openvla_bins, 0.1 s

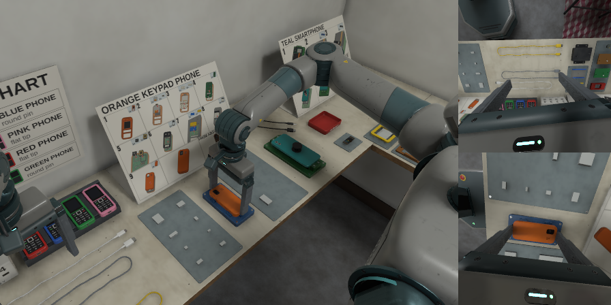R -3 129 1019, -5 74 67, -69 -51 51, 117. L -339 215 619, -4 74 67, -63 50 -59, 128. Base. Camera 1616, 4 -74 -67

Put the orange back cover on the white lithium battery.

128 128 128 129 128 128 255 128 128 128 128 128 128 255 128 128 128
